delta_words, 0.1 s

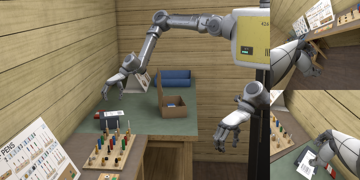R -150 542 1745, -8 100 -5, -96 -9 -25, 61, tips 12 12 134, 24 90 135, 6 90 135, -11 90 131. L 328 568 1145, -8 100 -4, 88 9 47, 61, tips 12 -12 134, 25 -89 135, 7 -90 135, -11 -90 131. Base. Camera 720, -1 27 96, 100 5 0

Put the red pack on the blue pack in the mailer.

R left 27 down 25 away 52 cw 5t500499500i500500500m500500500r499501500 L down 1 open 1t500500500i500500500m500499500r500500500 B500500500
